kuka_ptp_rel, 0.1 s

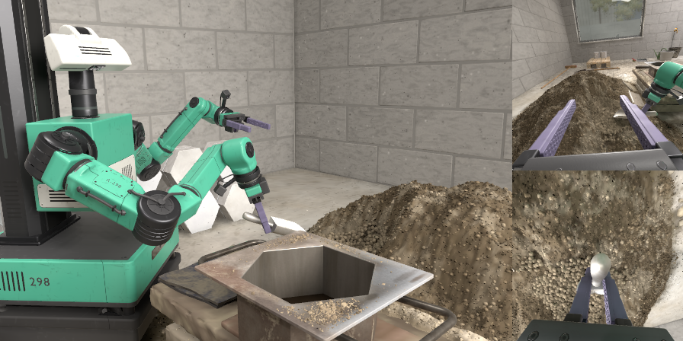R joints 57 10 -65 99 47 -94 59, 495 68 234, 27 21 -94, -25 96 14, 17. L joints -17 51 57 124 112 -66 152, 454 340 473, 77 -61 -17, -62 -79 0, 80. Torso joints 55. Camera 580 -1072 633, -9 97 -21, 100 9 -3

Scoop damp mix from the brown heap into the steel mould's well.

R: PTP_REL {A1 0.52, A2 -0.80, A3 -0.08, A4 -2.28, A5 0.09, A6 0.92, A7 -0.96}
R: GRIP(0.0)
